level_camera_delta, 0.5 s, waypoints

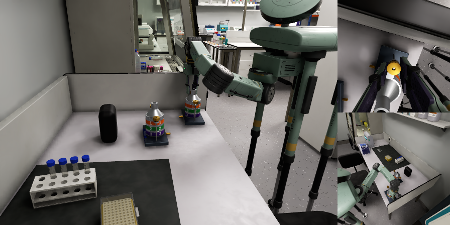R 128 376 1245, 0 100 0, 93 0 36, 25. Base. Camera 1312, 0 38 93, 100 -1 0

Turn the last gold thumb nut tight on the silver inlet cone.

R500500499500628500492 B500500500
